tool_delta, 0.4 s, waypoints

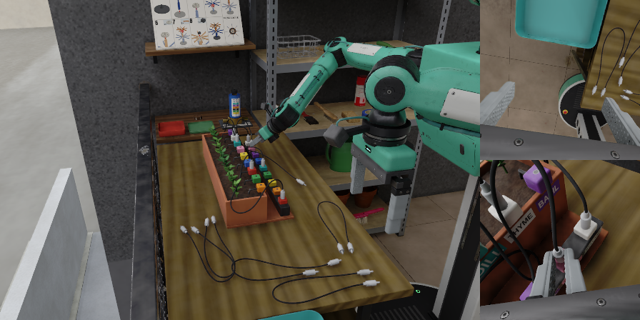R 42 666 1485, -61 69 39, 54 1 84, 12. L 216 368 555, 0 100 0, -20 0 98, 110. Base. Camera 1569, -1 45 89, 100 2 0

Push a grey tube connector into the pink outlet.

R497500504499497500488 L503502501500500500500
